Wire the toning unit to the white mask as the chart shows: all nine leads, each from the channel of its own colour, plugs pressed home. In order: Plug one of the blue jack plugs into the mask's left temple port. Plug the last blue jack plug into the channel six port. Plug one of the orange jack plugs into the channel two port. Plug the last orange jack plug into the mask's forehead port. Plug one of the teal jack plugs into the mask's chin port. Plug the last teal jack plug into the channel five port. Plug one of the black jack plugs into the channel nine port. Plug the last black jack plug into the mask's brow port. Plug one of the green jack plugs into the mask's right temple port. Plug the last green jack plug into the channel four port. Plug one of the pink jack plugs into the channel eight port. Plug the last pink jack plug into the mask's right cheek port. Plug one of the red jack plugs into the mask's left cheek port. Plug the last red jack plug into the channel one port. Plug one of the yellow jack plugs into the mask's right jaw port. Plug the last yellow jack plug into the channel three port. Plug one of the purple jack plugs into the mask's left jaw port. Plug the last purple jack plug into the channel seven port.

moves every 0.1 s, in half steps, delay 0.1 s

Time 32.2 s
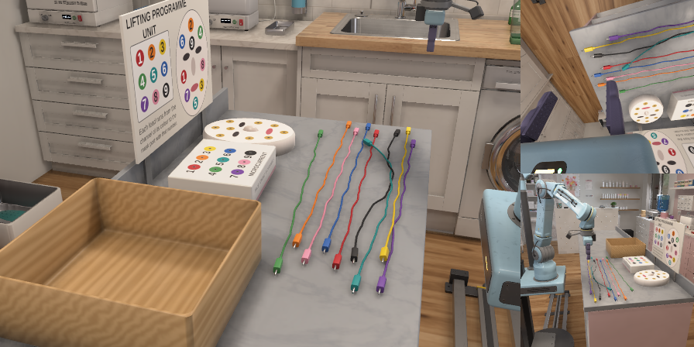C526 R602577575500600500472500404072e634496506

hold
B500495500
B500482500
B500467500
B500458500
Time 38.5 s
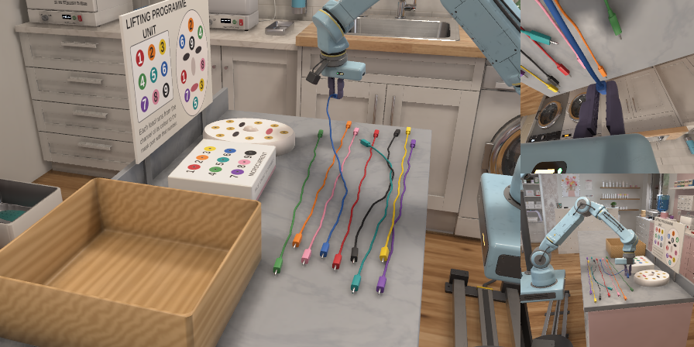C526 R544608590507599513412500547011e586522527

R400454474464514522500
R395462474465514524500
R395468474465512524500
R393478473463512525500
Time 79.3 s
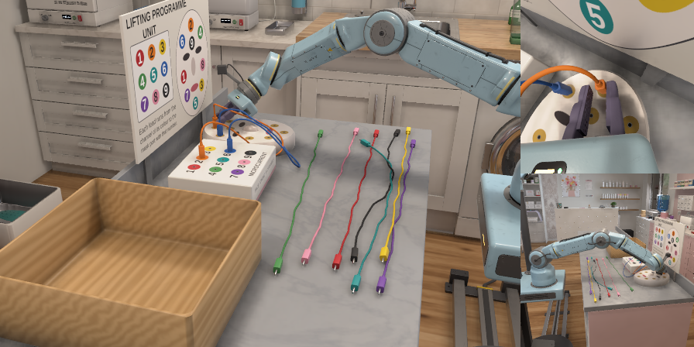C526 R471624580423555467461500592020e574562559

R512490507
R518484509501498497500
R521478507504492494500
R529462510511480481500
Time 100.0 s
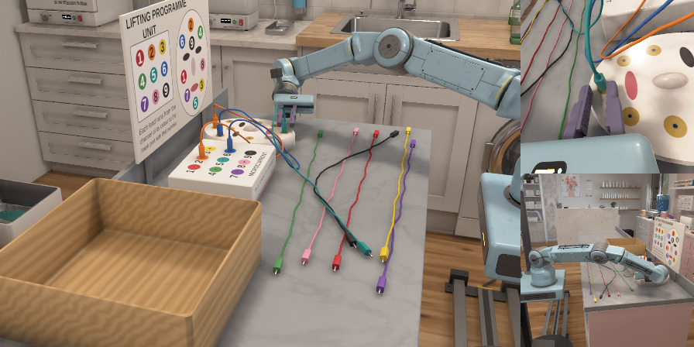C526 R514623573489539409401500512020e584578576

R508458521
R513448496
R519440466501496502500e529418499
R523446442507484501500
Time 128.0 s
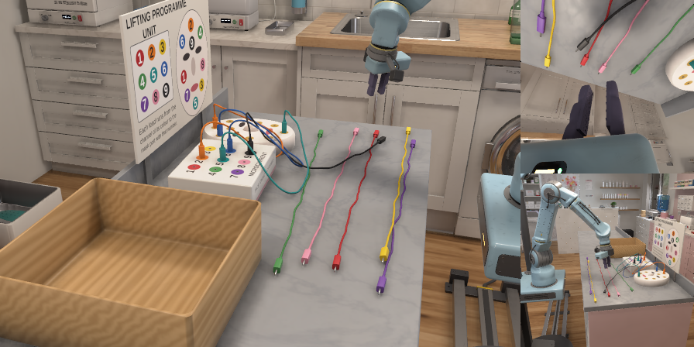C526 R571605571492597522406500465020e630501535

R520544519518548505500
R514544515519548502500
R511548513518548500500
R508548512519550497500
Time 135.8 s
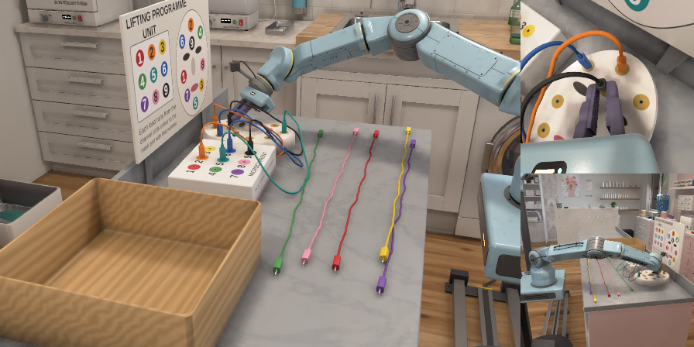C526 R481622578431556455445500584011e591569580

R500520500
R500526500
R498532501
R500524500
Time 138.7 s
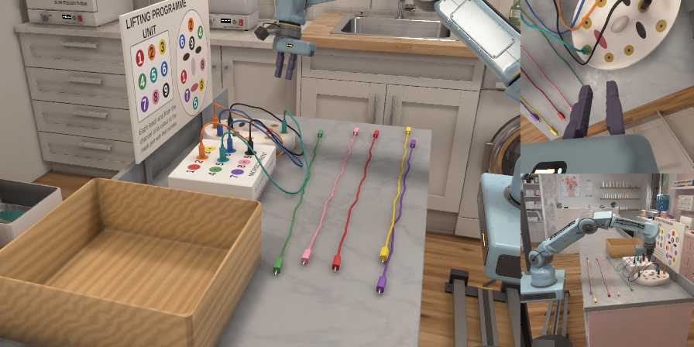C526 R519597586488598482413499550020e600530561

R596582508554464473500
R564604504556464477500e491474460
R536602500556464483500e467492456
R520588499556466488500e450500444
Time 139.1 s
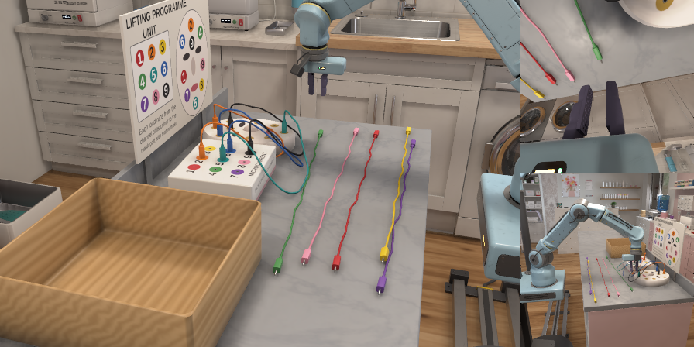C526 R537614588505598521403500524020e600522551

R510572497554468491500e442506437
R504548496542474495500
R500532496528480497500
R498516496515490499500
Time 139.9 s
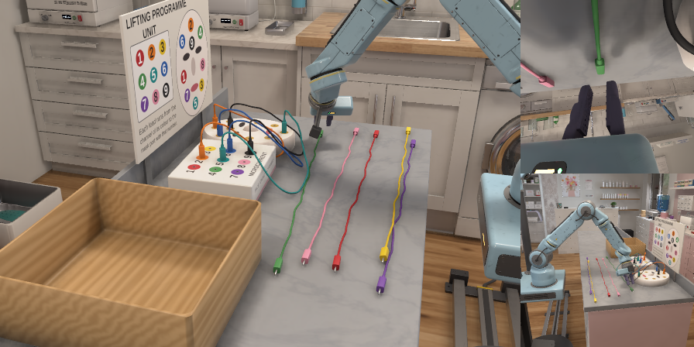C526 R539629587500582557400500500020e589524539

R498520505489514501500
R496524506487518502500
R497522504489516501500
R500522500494510501500
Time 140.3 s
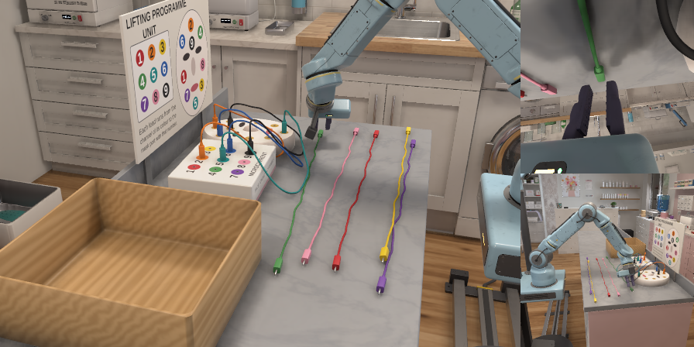C526 R539633588505586551401500510020e587528544

R501520502
R500514500
R500508500
R502504499
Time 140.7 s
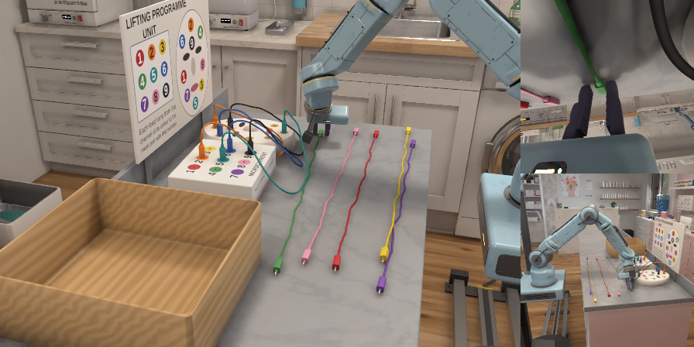C526 R539636588506587550401500513020e586530545

R504502500500500500480
hold
hold
hold
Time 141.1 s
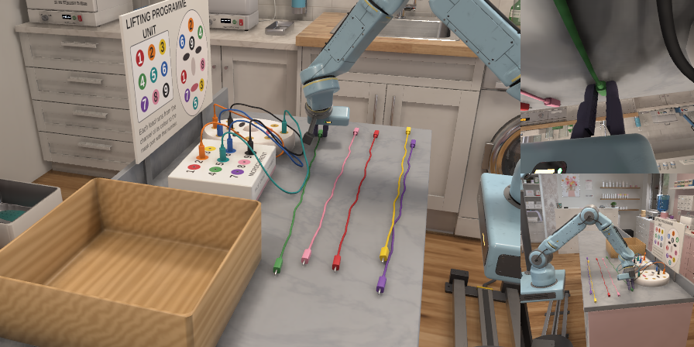C526 R539637588506587550401500513011e586530545

R500498500
R501492497497500499500
R499484494496504500500
R495468494487512502500
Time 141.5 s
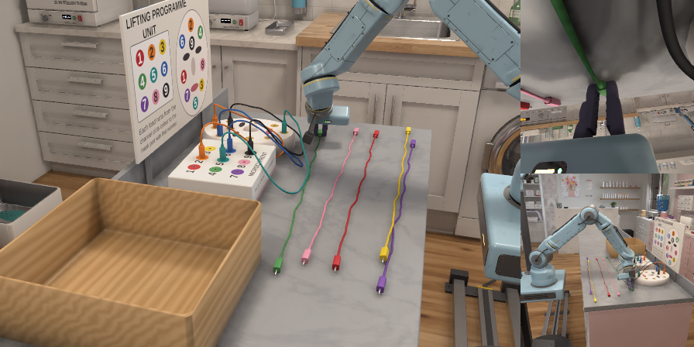C526 R539636588507587549401500514011e587529545

R489452492478518504500
R487440495470520508500
R480430496467524510500
R476426501465524511500e537496538
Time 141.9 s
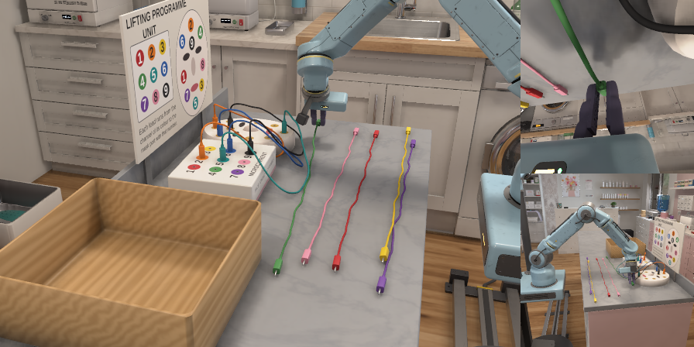C526 R537624586509594532404499527011e595525550

R470426503464524513500
R467428510465524515500
R461430511464524518500
R456436515464524518500
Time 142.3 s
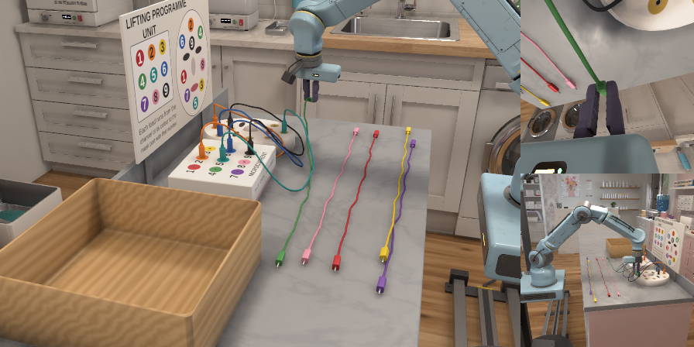C526 R530608587502600506410500545011e600527557

R451442518465522520500
R442454518465522524500
R436462520466522526500
R431470523467522528500
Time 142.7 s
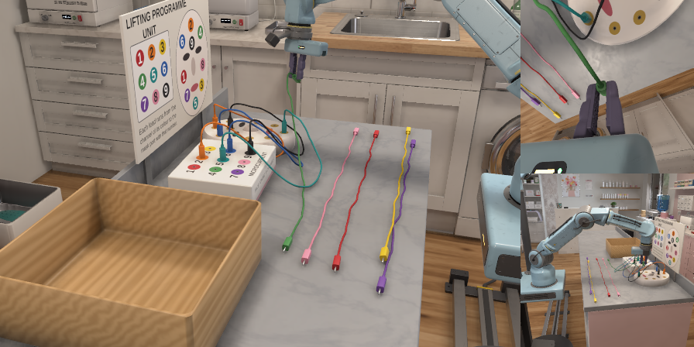C526 R519596591486597481420500559011e597536564

R427482523468520529500
R427490523469520531500
R427494523467522532500
R435502521469520536500
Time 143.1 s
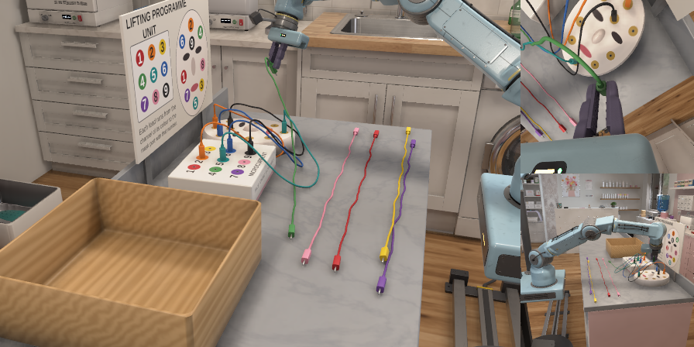C526 R503592596462585463430500571011e591552571

R444510517469520537500
R459520511471520537500e531536545
R475526503475518535500
R487520500480512528500
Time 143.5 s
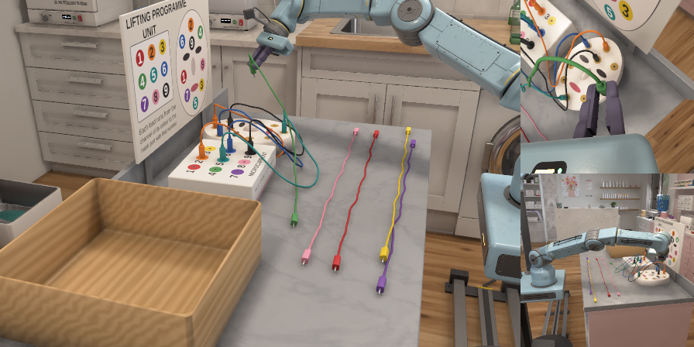C526 R492595598436562454441500581011e596560579

R495512498487508518500
R496508497
R500504500499502503500
hold
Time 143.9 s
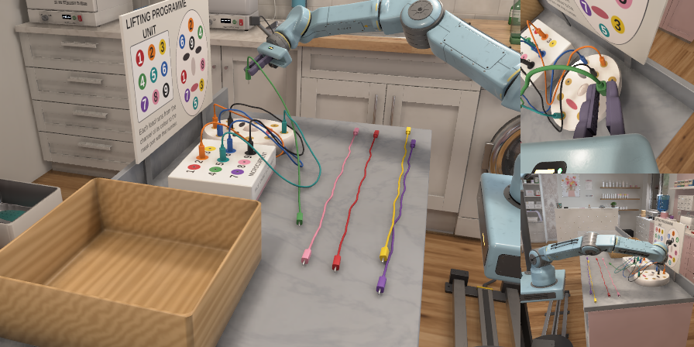C526 R491597598428550453445500584011e599562583

hold
R479500486
R457502472498500501500
R446506464
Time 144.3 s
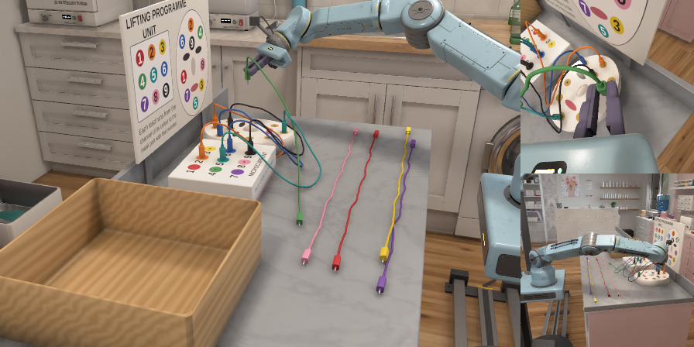C526 R488597596427550453445500584011e596563581

R452512470499500503500
R467526478
R481544489
R494556496
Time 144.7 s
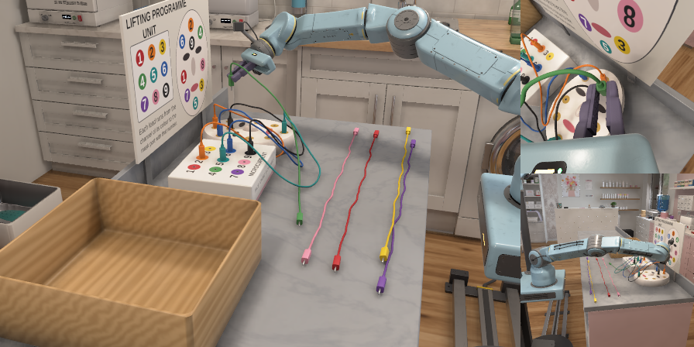C526 R480601591427549452445500584011e589568578

R497566499
R501564502
R501558502
R500542500
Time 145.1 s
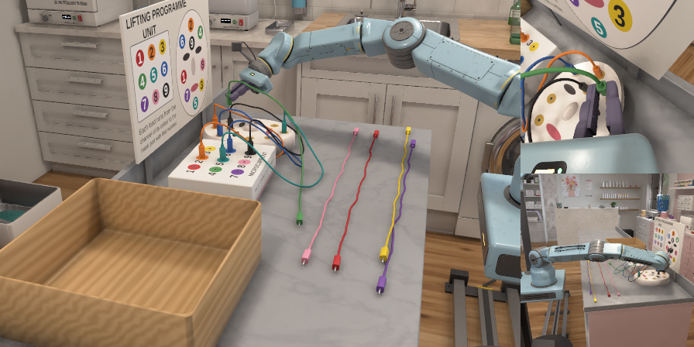C526 R479615590427549452445499584011e589575580

R500528500
R500516500
R500512500
R500510500
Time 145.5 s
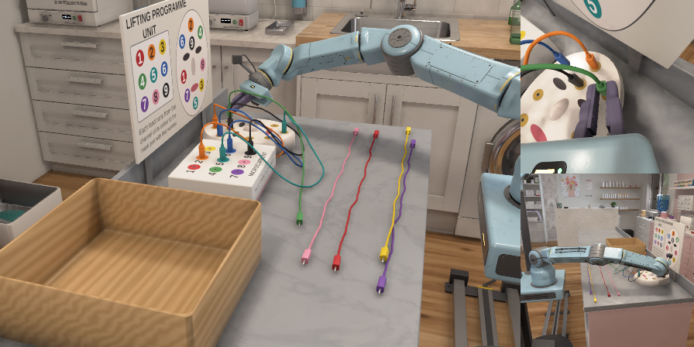C526 R479620590427549452445500584011e588578580

R500510500
R500510500
hold
hold
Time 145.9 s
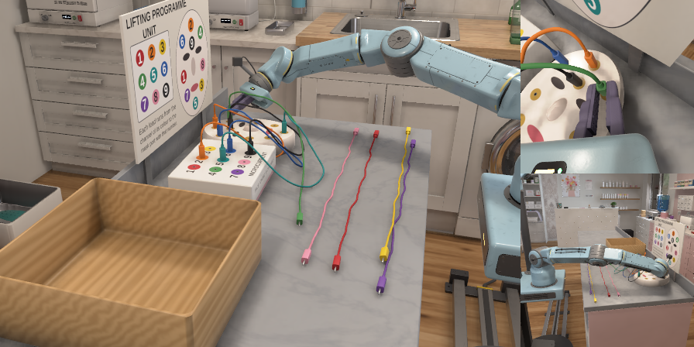C526 R479622590427548452445499584011e589579580

hold
hold
R500508500
R500514500
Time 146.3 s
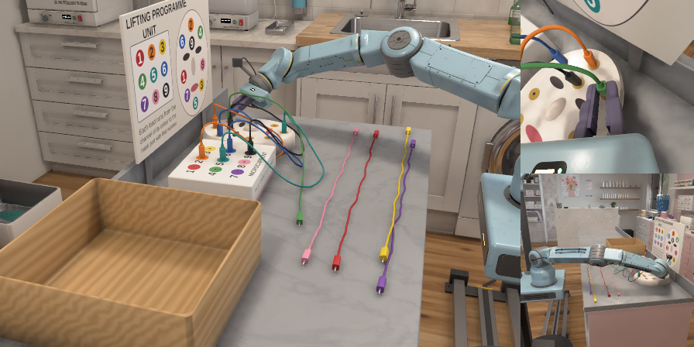C526 R479622590427548452445499584011e588579580

R500518500
R500522500
R500528500
R498534501
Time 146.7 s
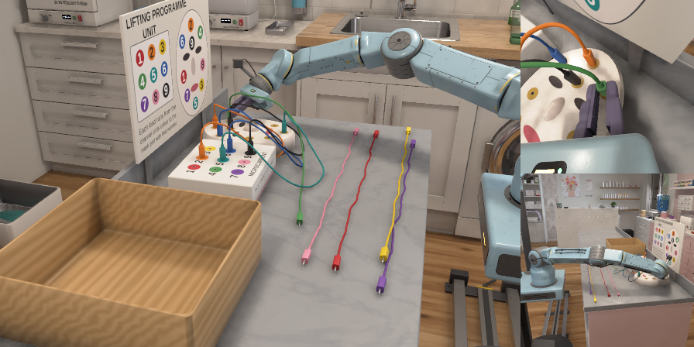C526 R479623590426547452445499584011e589580580

R500528500
hold
hold
R500512500e501504502
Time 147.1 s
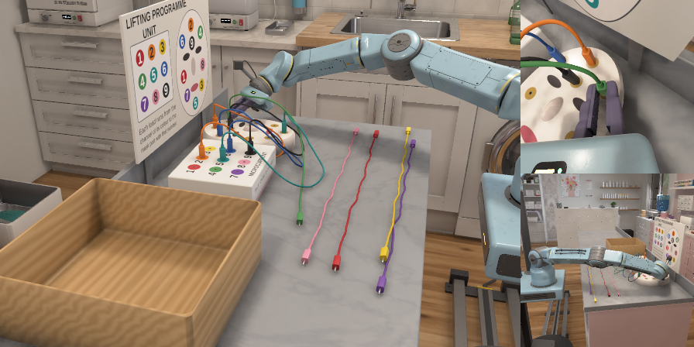C526 R479624590426547452445499584011e589581581

R502500499
R502496499
hold
hold
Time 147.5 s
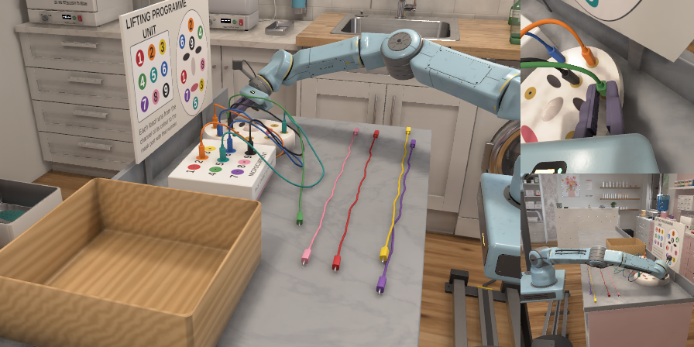C526 R479623590427549453445499584011e589580581

R503498501499500498510
R501500502500500500509
hold
R500500504
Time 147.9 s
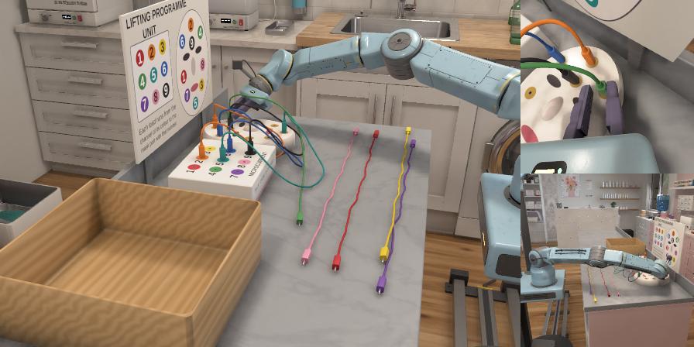C526 R479623591427549453445499584020e589580581

R504494507
R509490509
R513488509
R515488508
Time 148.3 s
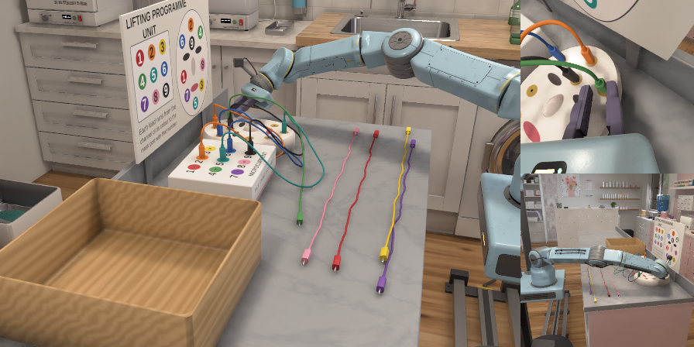C526 R481622592427549453445499584020e590579581

R521478510
R529464508
R533452495
R534448474499498498500
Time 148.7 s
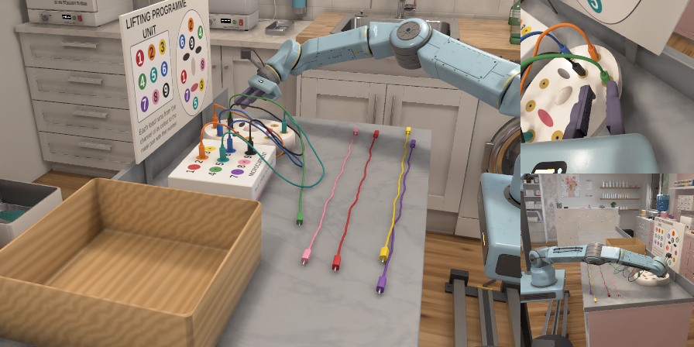C526 R486615593427549453445499584020e597571584

R531452455502486495500
R528462444506472490500
R522470431513456485500
R520472428519446484500
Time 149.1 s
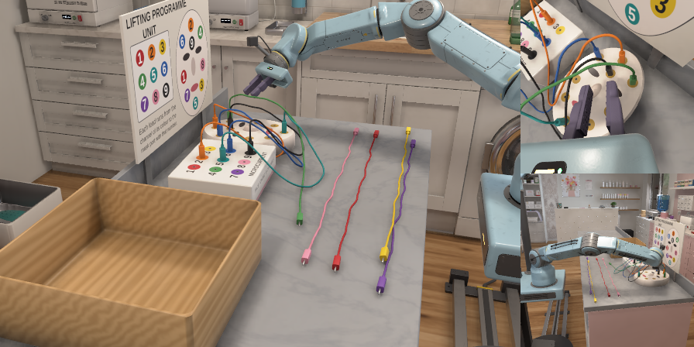C526 R493605581440556442430499571020e598560581

R517476427521440483500
R518478424522438485500
R517482422523438488500
R518484424526438489500
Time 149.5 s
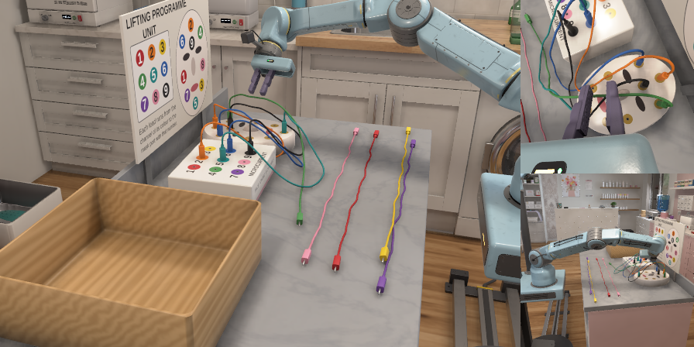C526 R497601566475570434406499534020e586557570

R519486421528438493500
R520486419527438496500e463478443
R521488420527436500500
R519490421526438503500
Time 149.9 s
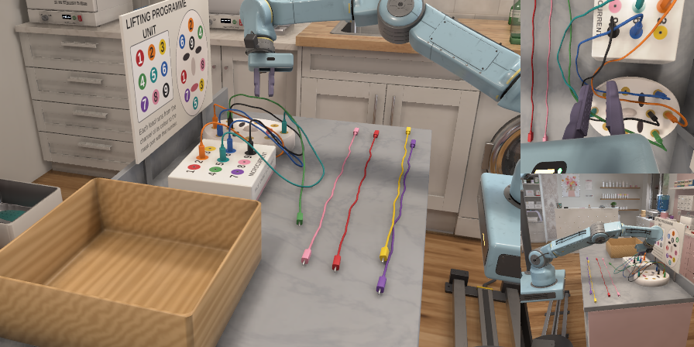C526 R501598549506583445401499488020e578552557

R521492420527440505500
R522492422526440507500
R521494425523438511500
R523494424522438514500
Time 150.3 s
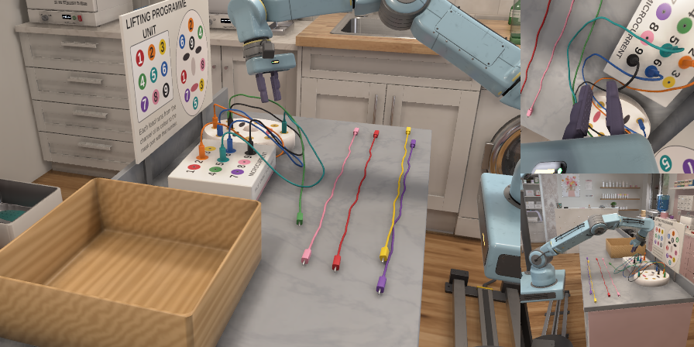C526 R506596532520593468417499444020e577541546

R523496424520440517500e519452466
R524498423519440520500
R522502427515440522500
R523502424513440522500
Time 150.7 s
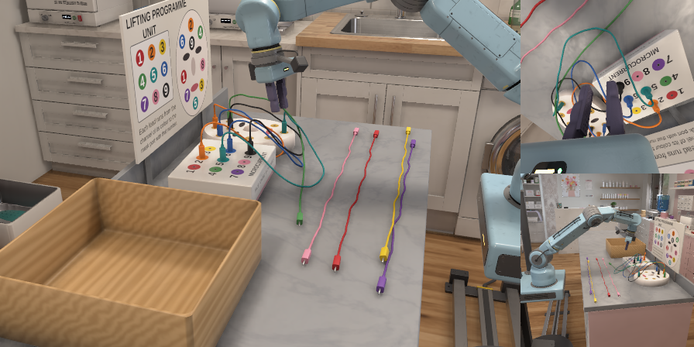C526 R511596516516598490451499413020e582531538

R524506426510440524500
R523510429508440525500e526470489
R522514431504440527500e523478497
R521520429502440526500e521482501
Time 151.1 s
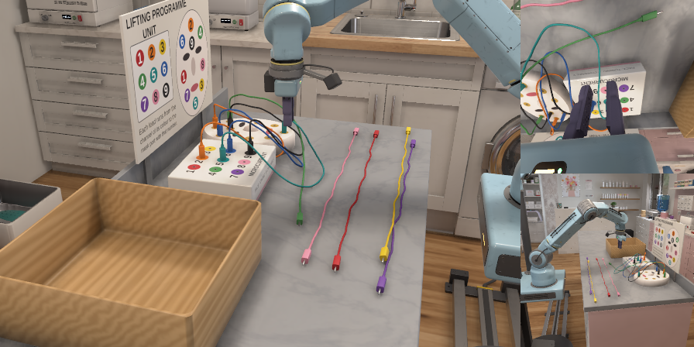C526 R516598500498600500495500400020e587524535

R521526434499442525500e512490507
R520536437495440525500
R518546446490440525500
R515556453487438524500
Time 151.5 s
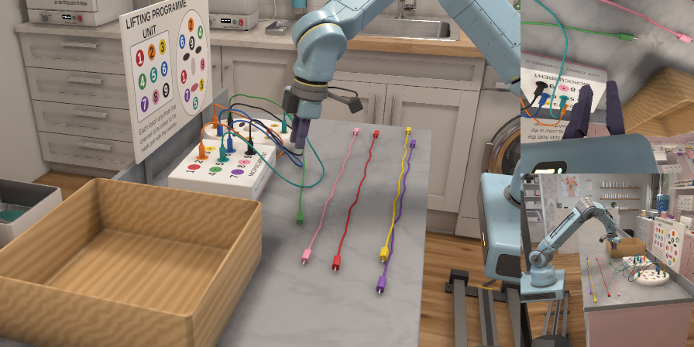C526 R521606486481598491540500408020e589523538

R510562466486440522500
R508568476484442521500e479560557
R506568486480440519500e476580574
R504558494479440517500e478594582
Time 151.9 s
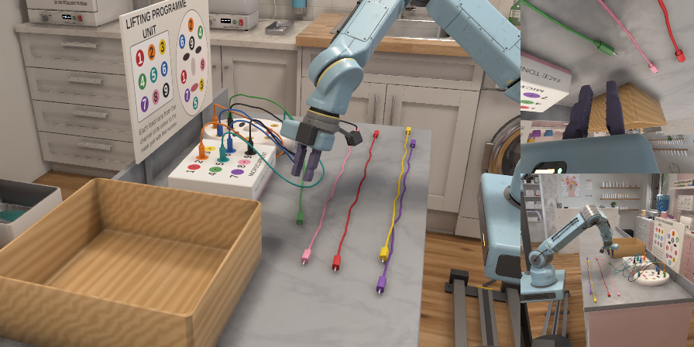C526 R523619479474592469577500436020e585535550

R502548499478442513500e480610586
R499540503478444511500e484622581
R497528504483458506500
R501518502488474504500
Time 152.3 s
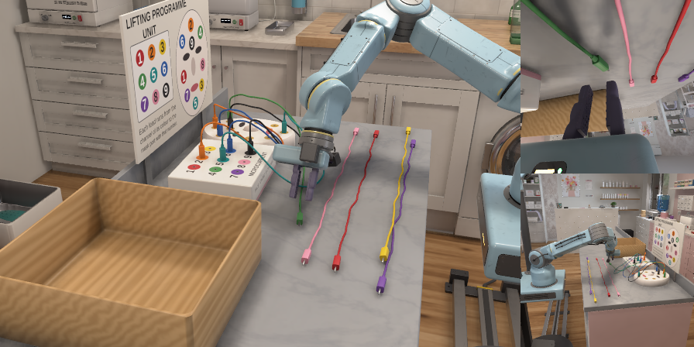C526 R523628479484584448595500470020e581558565

R501508502492488502500
hold
R498500501500500500500
hold
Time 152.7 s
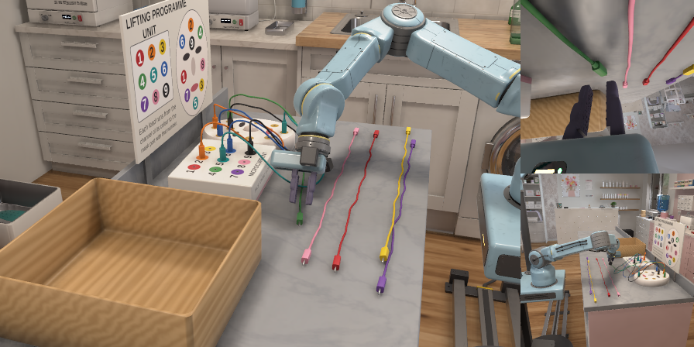C526 R523629479486582444597500476020e581562568

R500502500500500500503
R500508496500502500500
R499516489500506500500
R498520487500506500500
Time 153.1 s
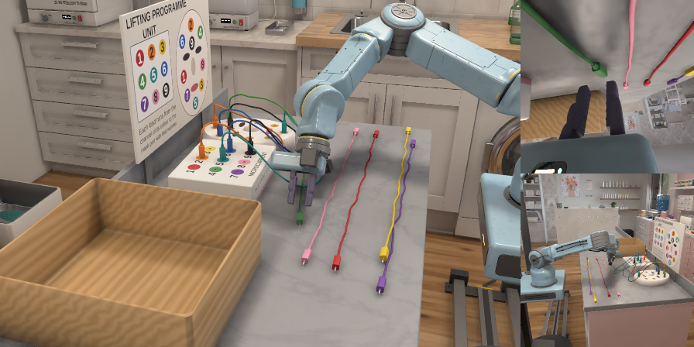C526 R523630478485582444596500474023e580562567

R500520491500506500500
R500520496
R502518499
R500514500
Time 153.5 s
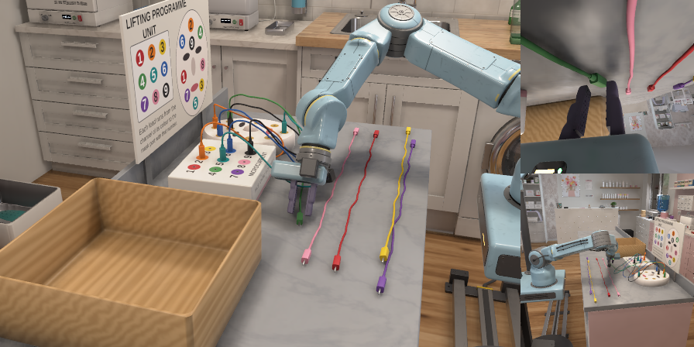C526 R523635477483582445596500471023e579563565

R500508500
R496504500
R492502502500500500477
hold
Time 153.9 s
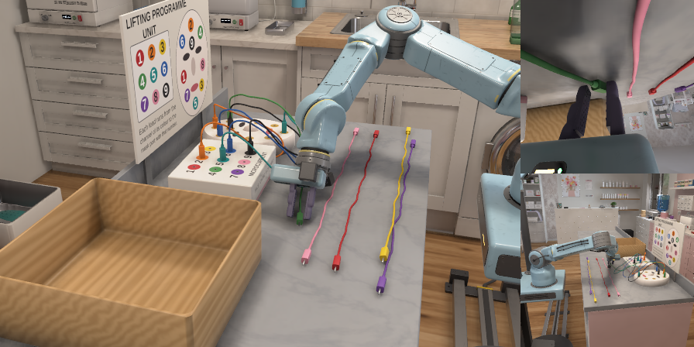C526 R522636477483582445596500471020e578564565

R498500501
hold
hold
R500494504502500499500
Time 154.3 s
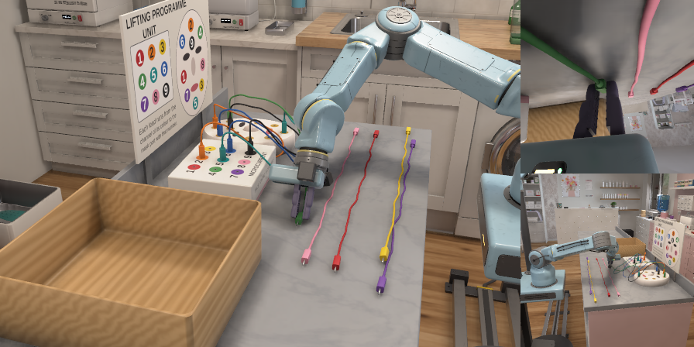C526 R522636477483582445596500471011e578564565

R499484507505498497500
R495468512516492496500
R489454514526488494500
R483442515532484493500e490442449
